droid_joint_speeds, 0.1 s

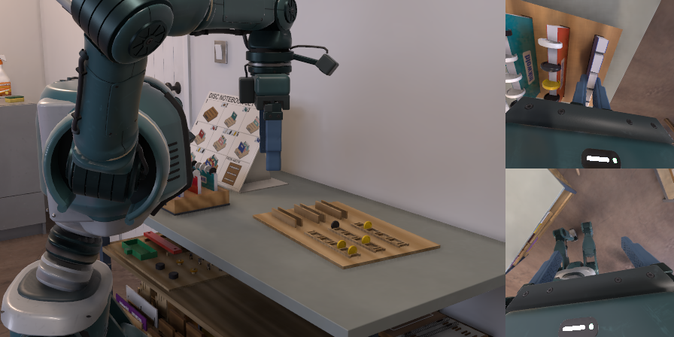R joints -13 134 49 123 -39 87 -124, 290 -200 338, 0 0 -100, 0 -100 0, 110. L joints 86 133 -96 98 -90 81 -94, 84 660 82, -1 1 -100, -86 -51 1, 12. Torso joints 353. Base. Camera 203 -1163 546, 6 97 -23, 100 -6 0

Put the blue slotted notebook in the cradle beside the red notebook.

[0.00, 0.00, 0.00, 0.00, 0.00, 0.00, 0.00, 0.00, 0.00, 0.00, 0.00, 0.00, 0.00, 0.00, 0.00, 0.76, 0.000, 0.000, 0.000, 0.00]
